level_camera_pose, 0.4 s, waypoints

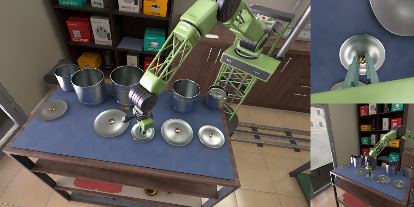R -21 698 461, 0 100 0, -51 0 86, 16. Base. Camera 1610, 4 72 69, 100 -6 0
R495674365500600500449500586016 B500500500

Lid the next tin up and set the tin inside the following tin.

R496669366500600500449500586000
